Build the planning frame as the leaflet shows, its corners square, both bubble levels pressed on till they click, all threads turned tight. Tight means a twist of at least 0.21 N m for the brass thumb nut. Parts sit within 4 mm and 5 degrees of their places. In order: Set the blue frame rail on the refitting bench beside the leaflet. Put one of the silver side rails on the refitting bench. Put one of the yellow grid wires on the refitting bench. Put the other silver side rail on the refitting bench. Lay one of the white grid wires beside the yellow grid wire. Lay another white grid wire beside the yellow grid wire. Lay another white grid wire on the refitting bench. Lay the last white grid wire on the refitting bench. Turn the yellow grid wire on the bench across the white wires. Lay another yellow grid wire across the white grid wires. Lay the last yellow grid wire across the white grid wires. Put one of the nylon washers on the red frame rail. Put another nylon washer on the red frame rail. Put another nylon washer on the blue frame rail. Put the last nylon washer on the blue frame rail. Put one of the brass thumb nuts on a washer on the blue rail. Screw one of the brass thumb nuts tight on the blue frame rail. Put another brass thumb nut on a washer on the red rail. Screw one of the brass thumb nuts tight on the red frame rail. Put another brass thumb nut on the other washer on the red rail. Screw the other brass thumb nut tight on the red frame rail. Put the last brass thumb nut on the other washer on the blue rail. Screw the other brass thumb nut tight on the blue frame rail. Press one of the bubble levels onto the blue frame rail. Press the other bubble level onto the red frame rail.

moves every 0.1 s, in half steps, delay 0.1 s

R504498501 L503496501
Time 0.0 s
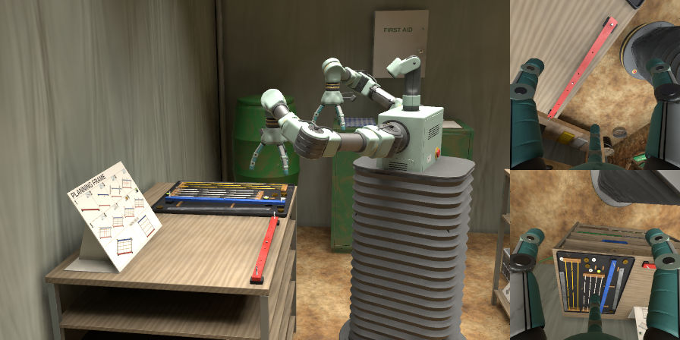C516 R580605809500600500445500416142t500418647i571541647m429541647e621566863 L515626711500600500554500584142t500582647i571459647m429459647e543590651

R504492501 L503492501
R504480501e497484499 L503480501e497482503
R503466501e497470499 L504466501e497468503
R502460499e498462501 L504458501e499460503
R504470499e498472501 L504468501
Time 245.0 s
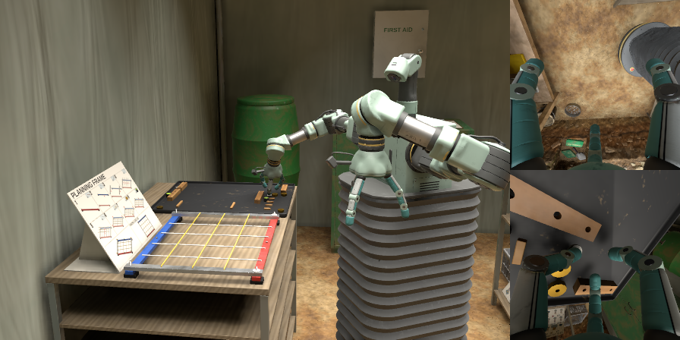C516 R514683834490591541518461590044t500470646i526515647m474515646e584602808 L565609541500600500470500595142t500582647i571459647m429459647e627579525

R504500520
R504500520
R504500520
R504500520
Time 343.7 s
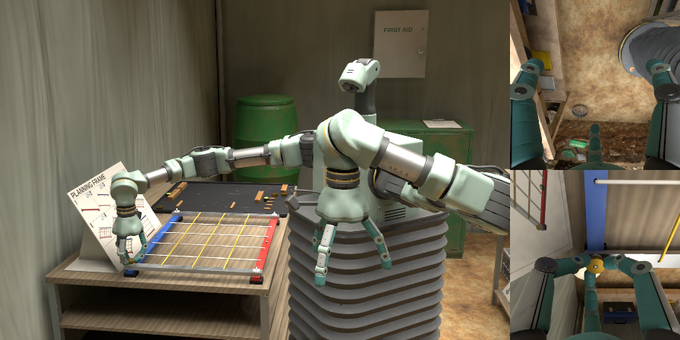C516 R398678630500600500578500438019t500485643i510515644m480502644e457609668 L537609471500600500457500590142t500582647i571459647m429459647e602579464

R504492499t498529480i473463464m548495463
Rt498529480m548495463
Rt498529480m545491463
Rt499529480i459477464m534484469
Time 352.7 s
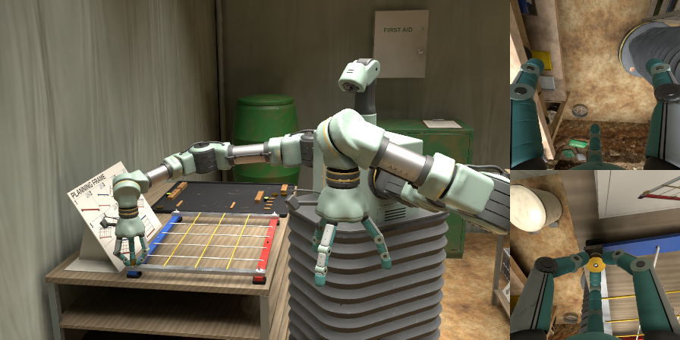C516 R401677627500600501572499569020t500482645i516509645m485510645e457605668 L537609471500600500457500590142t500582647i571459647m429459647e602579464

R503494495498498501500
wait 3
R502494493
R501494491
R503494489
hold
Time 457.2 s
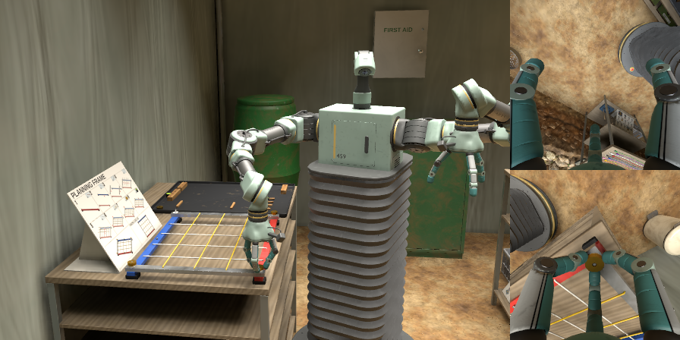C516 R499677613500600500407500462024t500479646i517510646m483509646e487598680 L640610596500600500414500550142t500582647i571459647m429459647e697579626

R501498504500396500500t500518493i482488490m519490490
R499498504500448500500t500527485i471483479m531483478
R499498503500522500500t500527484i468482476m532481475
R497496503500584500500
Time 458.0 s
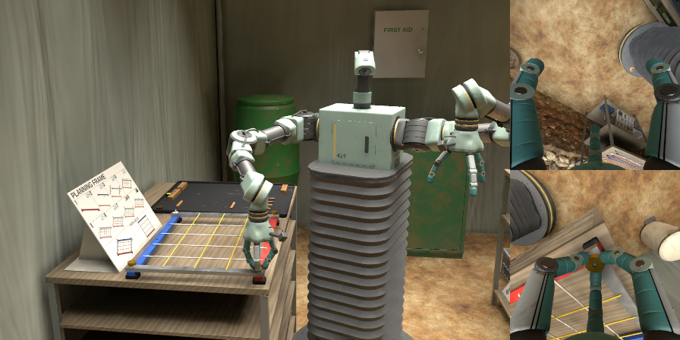C516 R499677613500600500404500473019t500482646i516507645m485510646e487598680 L640610596500600500414500550142t500582647i571459647m429459647e697578626

R499496503500650500500
R499496504500648500500
R499496504498648501500
R499496504498648501500
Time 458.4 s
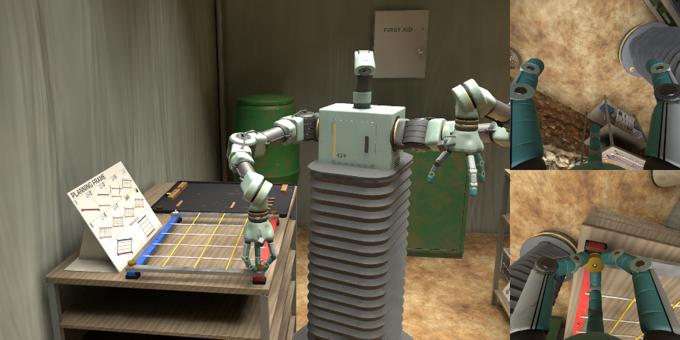C516 R499677613500600501415500552019t500482646i516508645m485510646e487600681 L640610596500600500414500550142t500582647i571459647m429459647e697578626

R499496504498650501500i468486477m530479476
R499496504500650500500
R499496504500648500500
R499496503500648500500
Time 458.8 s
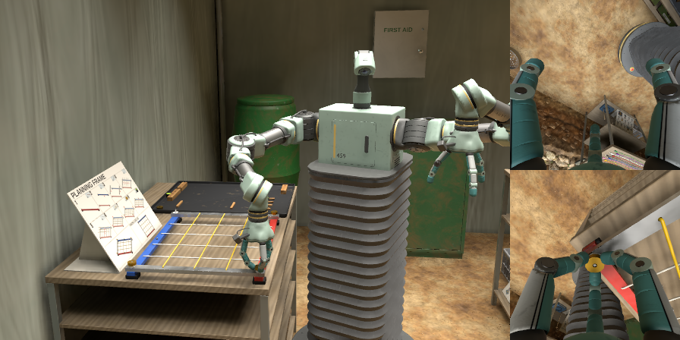C516 R499677613500600500481500598020t500482646i515508645m484509646e486602682 L640610596500600500414500550142t500582647i571459647m429459647e697578626

R501496502500648500500e506524498
R501496502500642500500
R501496502500604500500
R501496502
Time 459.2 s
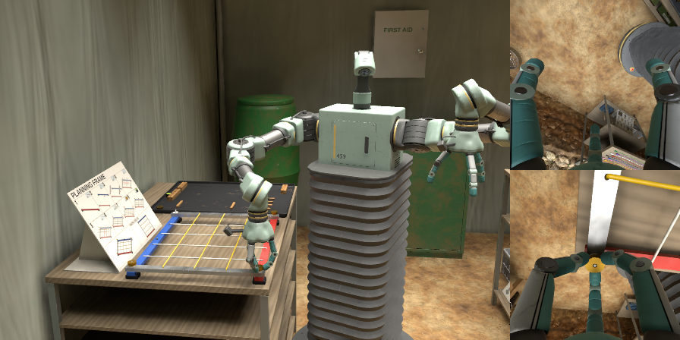C516 R499677614500600500557500582020t500483645i515508645m484509646e486606682 L640610596500600500414500550142t500582647i571459647m429459647e697579626

hold
hold
hold
Ri467486476m531478475
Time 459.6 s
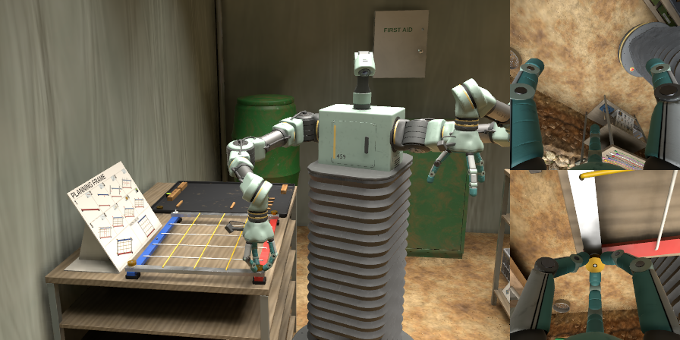C516 R499677614500600500570500571020t500483645i515509645m484509646e486607682 L640610596500600500414500550142t500582647i571459647m429459647e697579626

R501496502498524501500
R501496502498566501500
R501496502498606501500
R501496502500630500500
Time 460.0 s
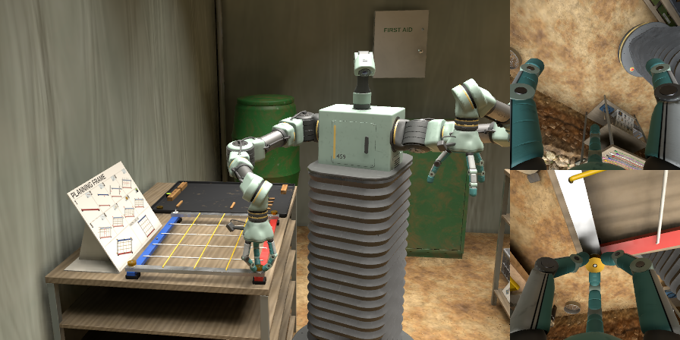C516 R499677614500600500582500557020t500483645i515509645m484509646e486607682 L640610596500600500414500550142t500582647i571459647m429459647e697579626

R501496502500616500500
R501496502500578500500
hold
hold
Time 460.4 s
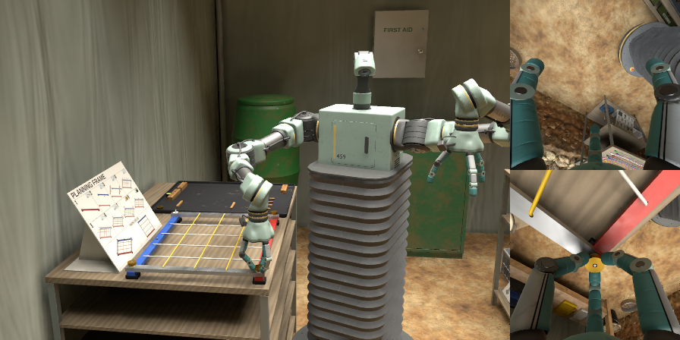C516 R499677614500600500600500503020t500483645i515509645m484509646e486609683 L640610596500600500414500550142t500582647i571459647m429459647e697579626

hold
hold
R501496502500544500500
R501496502500588500500
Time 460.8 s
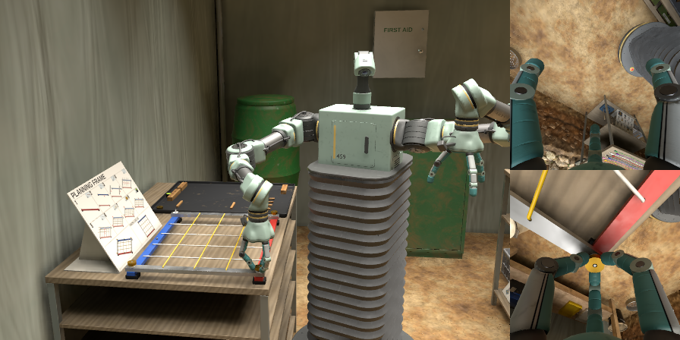C516 R499677614500600500600500499020t500483645i515509645m484509646e486610683 L640610596500600500414500550142t500582647i571459647m429459647e697579626

R503496501500626500500
R503496501500632500500
R501496502500598500500
R501496502500556500500
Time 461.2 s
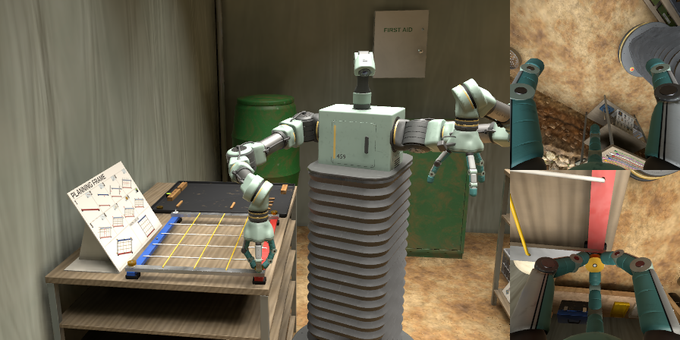C516 R499677614500600500580500440020t500482645i515508645m484509646e486612683 L640610596500600500414500550142t500582647i571459647m429459647e697579626

hold
hold
Ri466488476m530478475
hold
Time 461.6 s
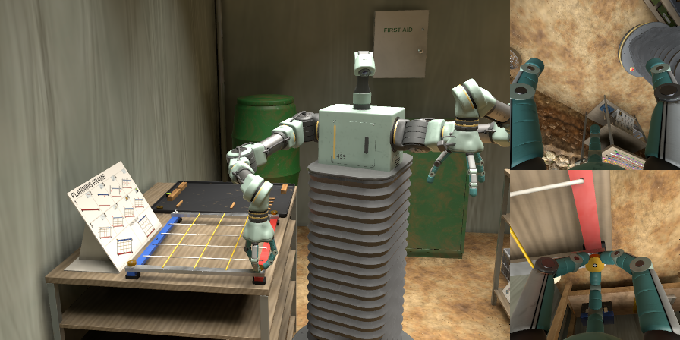C516 R499678614500600500570500429019t500482645i516508645m485510646e486613683 L640610596500600500414500550142t500582647i571459647m429459647e697579626

R501496502500516500500
R501496502500544500500e510516497
R501496502500572500500
R499496503500588500500
R499496503500578500500i466489476m529477475
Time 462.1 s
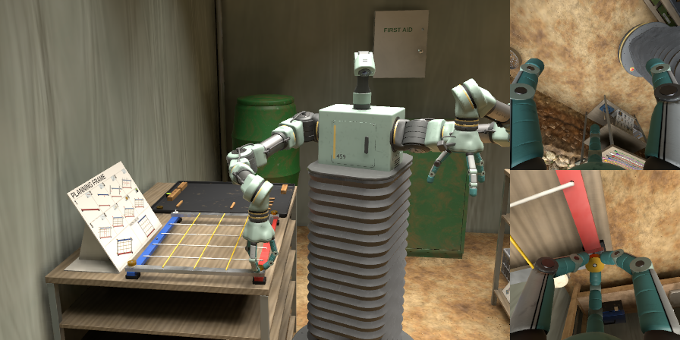C516 R500678614500600500557500418019t500482645i516508645m485510646e487615683 L640610596500600500414500550142t500582647i571459647m429459647e697579626

R499496503498552501500
Ri464491476m528475475
hold
Ri464493476m527473475
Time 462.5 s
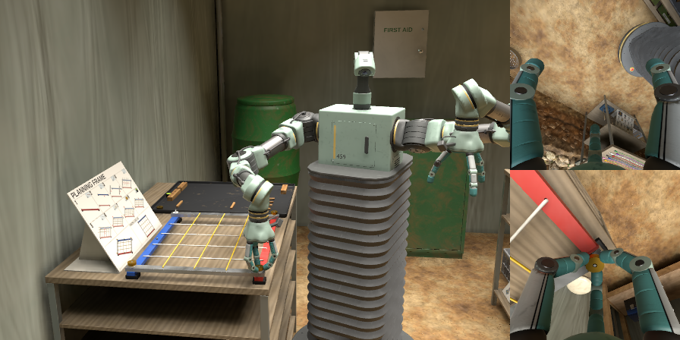C516 R500677614500600500526500403020t500483645i517506645m486512646e487616683 L640610596500600500414500550142t500582647i571459647m429459647e697579626

hold
R499496503499506498500
R499496503499526498500
R499496503499546498500t501525485i463494476m527472474
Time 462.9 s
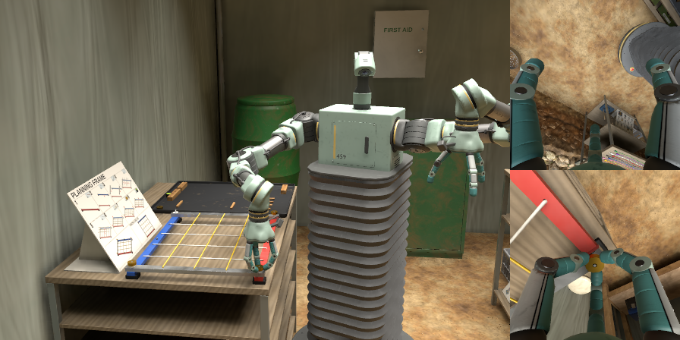C516 R500677614500600500525500403020t500483645i516506645m486511646e487617683 L640610596500600500414500550142t500582647i571459647m429459647e697579626

R499496503500544500500
hold
Ri472483478m525472476
Ri481479483m524472476
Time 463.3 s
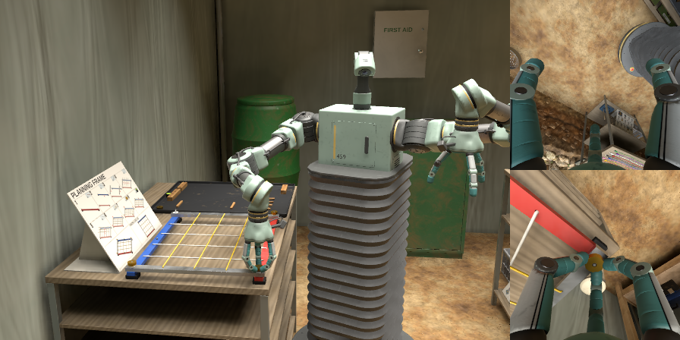C516 R499678613500600500505500400019t500482646i504517642m487510645e487618683 L640610596500600500414500550142t500582647i571459647m429459647e697579626

Rt501527484i494479491m525477477
R506494498t500519489i498487497m525500486
R505496496500500500500t500516491i497492498m523501488
Rt500511493i500494499m520503490
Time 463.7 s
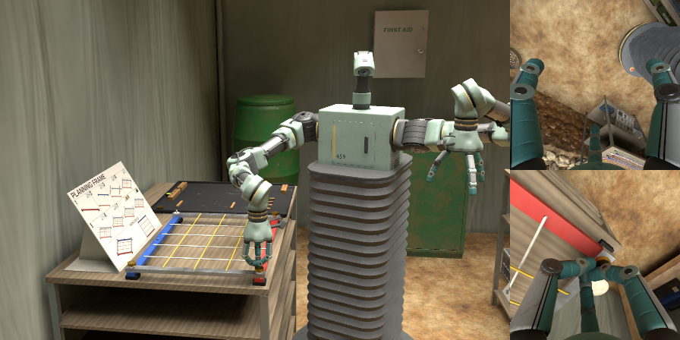C516 R499678614500600500503500400005t500493641i491503633m491488637e487618684 L640609596500600500414500550142t500582647i571459647m429459647e697579626

Rt500499498i512501506m508509499
Rt500484504i527510512m492518506
Rt500481504i531512512m486522507
Rt500484504i533515512
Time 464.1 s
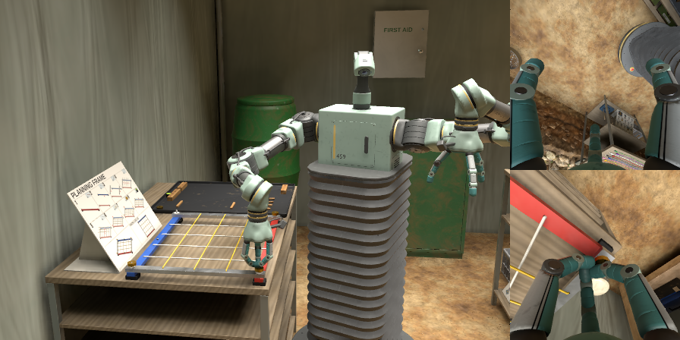C516 R499677614500600500503500400004t500489643i496503636m488493641e487617683 L640609596500600500414500550142t500582647i571459647m429459647e697579626

Ri532514510m490513503
R504508505i531513509m497507501
Ri530513509m500503501
Ri530513508
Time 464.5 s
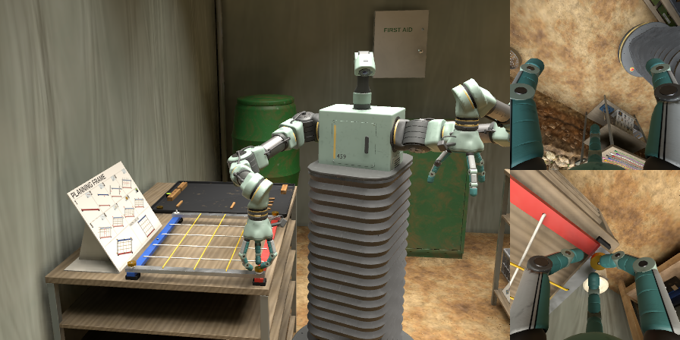C516 R499676613500600500503500400032t500473647i515509641m475513646e487617683 L640609596500600500414500550142t500582647i571459647m429459647e697579626

Ri529513508
R506508504i519509506
R501486502i490497499
R499474504i482493497
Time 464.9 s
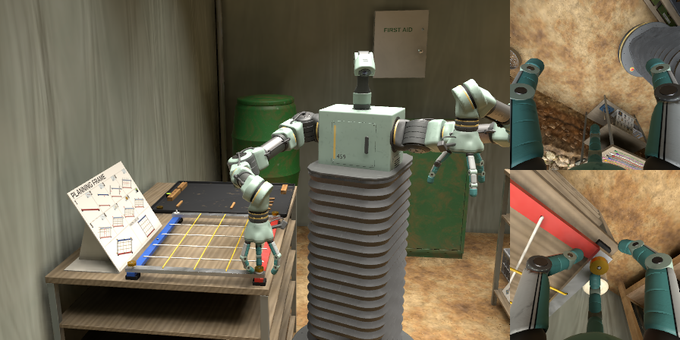C516 R500678613500600500503500400052t500473647i543521650m476514647e488618683 L640610596500600500414500550142t500582647i571459647m429459647e697579626

R500468506i484493497
R499466504
R499464504
R499466503
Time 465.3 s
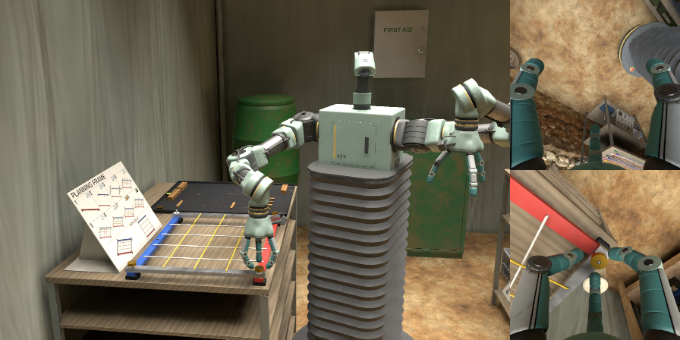C516 R500674613500600500503500400039t500473647i525514647m476514647e487615683 L640609596500600500414500550142t500582647i571459647m429459647e697579626

R499468503
R501476504
hold
hold
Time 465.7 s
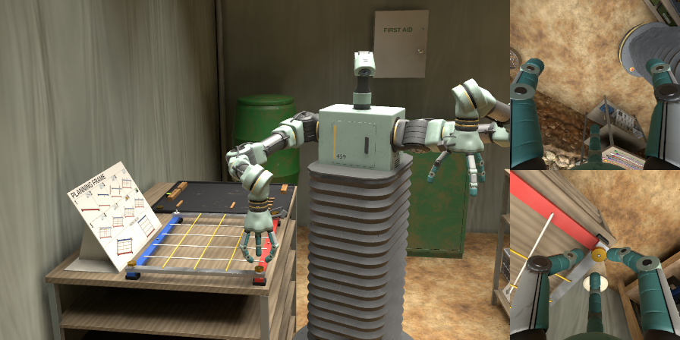C516 R499669613500600500503500400038t500473647i524514647m476514647e486612683 L640610596500600500414500550142t500582647i571459647m429459647e697579626

hold
R499498503500496500500t500501500i499499500m501499500
R499498503500478500500
R499498503500454500500
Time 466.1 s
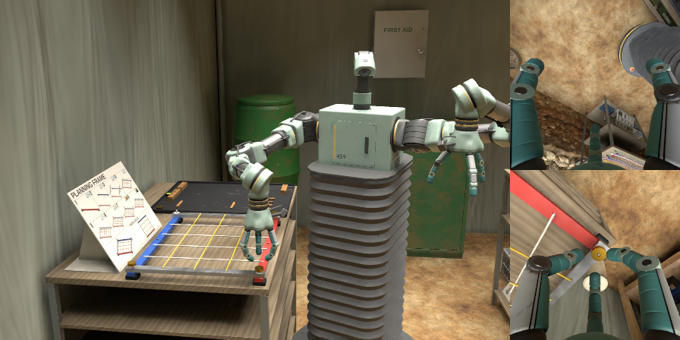C516 R500668613500600500504500400037t500473647i523513647m477513647e486612683 L640610596500600500414500550142t500582647i571459647m429459647e697579626

R501498502500426500500
R499498504500402500500
R501496504499382498500
R499496504499370498500
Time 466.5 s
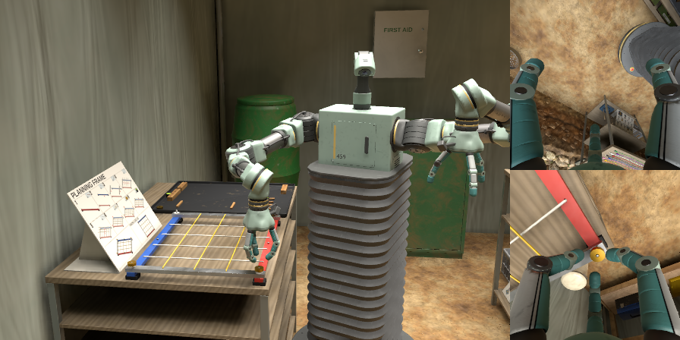C516 R500668613500600501544501410036t500474647i523513647m477513647e486610683 L640610596500600500414500550142t500582647i571459647m429459647e697579626

R499496503499364498500
R499498503500364500500
R499498503498362501500
R501498504500362500500
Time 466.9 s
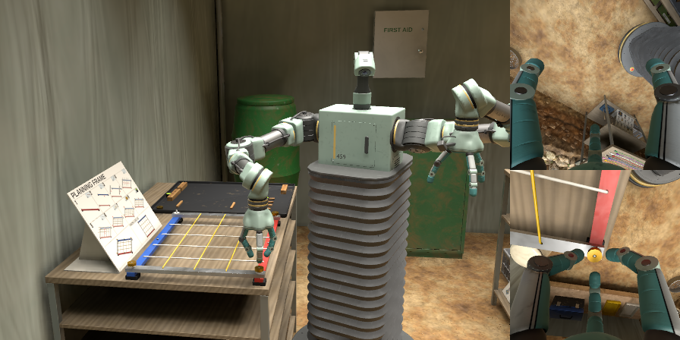C516 R499668613500600500596500473036t500474647i523513647m477513647e485605683 L640610596500600500414500550142t500582647i571459647m429459647e697579626

R501496504500362500500
R501496504500362500500
R499498504500362500500
R499498503499360498500
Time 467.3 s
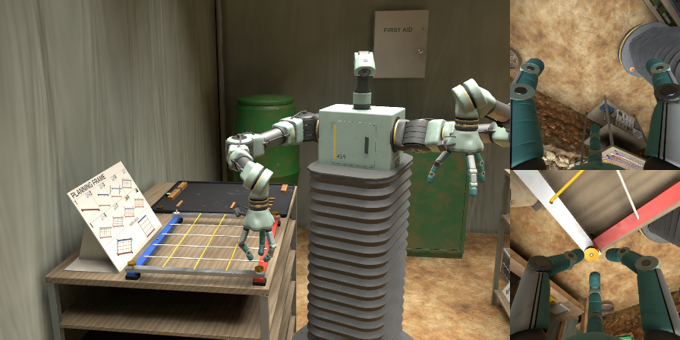C516 R500668613500600500592500539036t500474647i523513647m477513647e485602682 L640610596500600500414500550142t500582647i571459647m429459647e697579626

R499498504500362500500
R501496502500362500500
R501496504500362500500
R501498504500360500500
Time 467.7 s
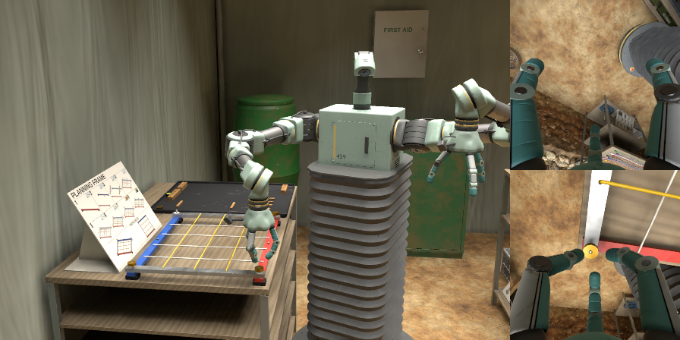C516 R500668613500600500539500592036t500474647i523513647m477513647e485599682 L640610596500600500414500550142t500582647i571459647m429459647e697579626

R499498503499360498500e506494494
R499498503499360498500
R499498503500362500500
R501496504500362500500
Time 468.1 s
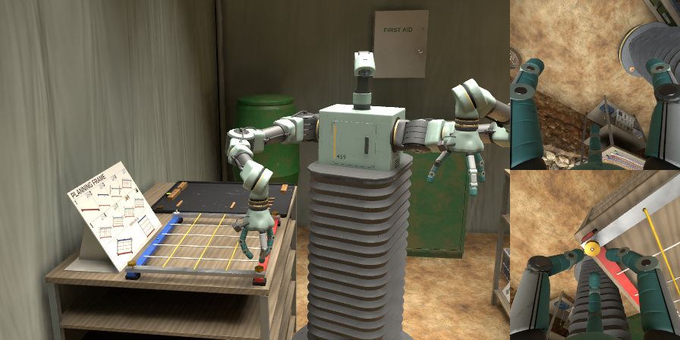C516 R500668613500600500455500589036t500474647i523513647m477513647e485596682 L640610596500600500414500550142t500582647i571459647m429459647e697579626

R501496504500362500500
R501496504500362500500
R499498504500362500500
R499498504499362498500
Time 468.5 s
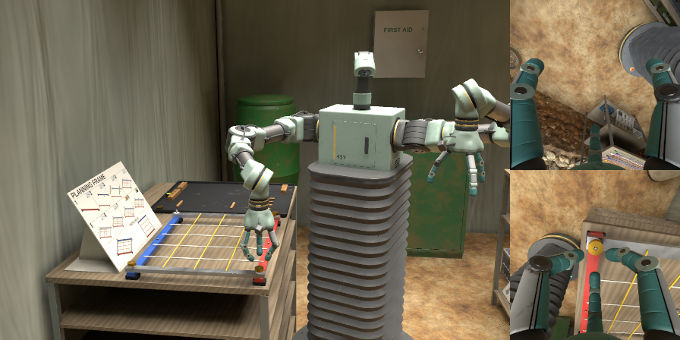C516 R500668613500600501409499542036t500474647i523513647m477513647e486594681 L640610596500600500414500550142t500582647i571459647m429459647e697579626

R499498503499360498500
R499498503499362498500
R499496503500366500500
R499498504500376500500
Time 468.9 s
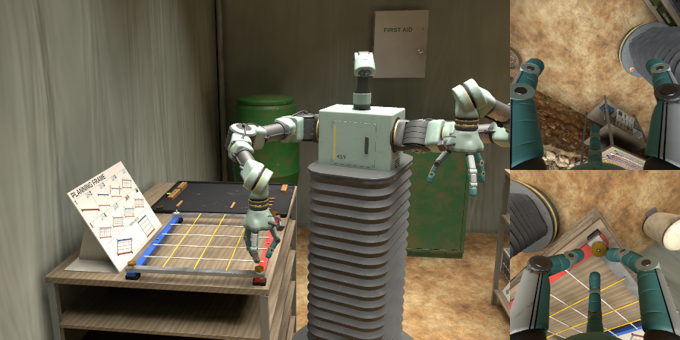C516 R500668613500600500406500467036t500474647i523513647m477513647e486593681 L640610596500600500414500550142t500582647i571459647m429459647e697579626

R501496504500392500500
R501498504500412500500
R499496503498444501500
hold
